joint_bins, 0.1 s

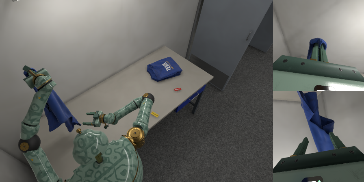R joints 87 61 -109 136 -9 -42 -70, 450 -106 1187, 74 64 -20, -65 76 1, 73. L joints 130 -1 -67 54 77 -107 86, 580 30 1660, 96 11 -26, 11 -99 0, 4. Torso joints 457. Base. Camera -331 39 2342, 49 -40 -77, -65 -76 -3

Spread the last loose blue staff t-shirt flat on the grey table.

125 118 131 131 141 103 132 172 127 126 126 125 126 128 129 0 128 128 128 128
